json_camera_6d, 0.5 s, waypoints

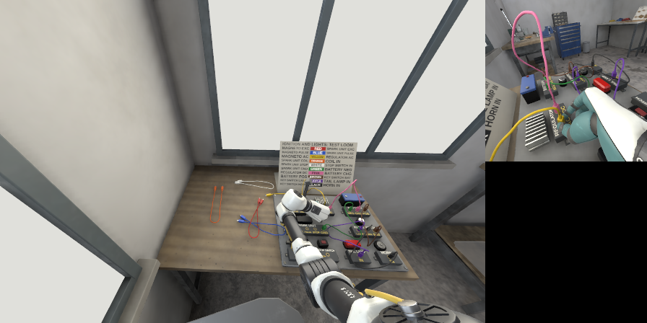R 395 234 802, 48 23 85, 76 38 -53, 0, tips 17 37 124, 16 57 126, 7 45 63, -10 43 56, -22 42 51. Base. Camera 738, 0 -78 -63
{"arm": {"position": [0.395, 0.234, 0.802], "rotation": [0.445, -0.895, -0.006, 0.756, 0.379, -0.534], "gripper": 0.000, "thumb": [0.017, 0.037, 0.124], "index": [0.016, 0.057, 0.126], "middle": [0.007, 0.045, 0.063], "ring": [-0.010, 0.043, 0.056], "little": [-0.022, 0.042, 0.051]}, "base": [0.000, 0.000, 0.000]}

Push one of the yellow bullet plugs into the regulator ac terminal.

{"arm": {"position": [0.395, 0.229, 0.803], "rotation": [0.451, -0.892, 0.004, 0.757, 0.381, -0.530], "gripper": 0.000, "thumb": [0.019, 0.062, 0.113], "index": [0.021, 0.030, 0.113], "middle": [0.007, 0.045, 0.063], "ring": [-0.010, 0.044, 0.056], "little": [-0.022, 0.041, 0.052]}, "base": [0.000, 0.000, 0.000]}
